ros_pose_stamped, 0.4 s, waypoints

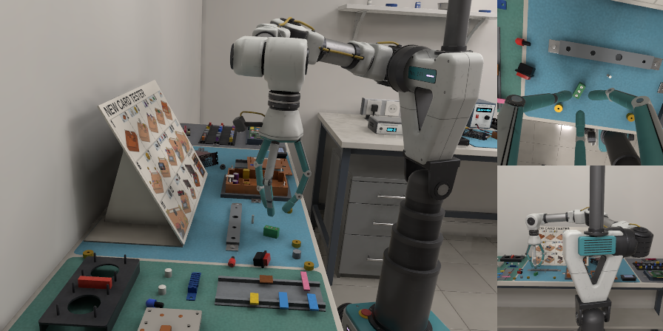R 515 225 66, 0 -1 -100, -54 -84 1, 31, tips 0 -22 200, 19 11 199, -19 11 200. Base. Camera 739 961 398, -21 -93 -31, -98 20 6
pose: {position: {x: 0.5146, y: 0.2245, z: 0.0662}, orientation: {x: 0.959, y: -0.284, z: 0.000, w: 0.003}}
gripper: {position: 0.0308}
thumb: {thumb_x: 0.0000, thumb_y: -0.0218, thumb_z: 0.1996}
index: {index_x: 0.0186, index_y: 0.0111, index_z: 0.1993}
middle: {middle_x: -0.0188, middle_y: 0.0112, middle_z: 0.1998}
base: {forward: 0.0000, left: 0.0000, turn_left: 0.000}

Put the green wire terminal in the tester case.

pose: {position: {x: 0.5155, y: 0.2220, z: 0.0192}, orientation: {x: 0.959, y: -0.284, z: 0.000, w: 0.003}}
index: {index_x: 0.0187, index_y: 0.0113, index_z: 0.1993}
middle: {middle_x: -0.0190, middle_y: 0.0111, middle_z: 0.1998}
base: {forward: 0.0000, left: 0.0002, turn_left: 0.000}
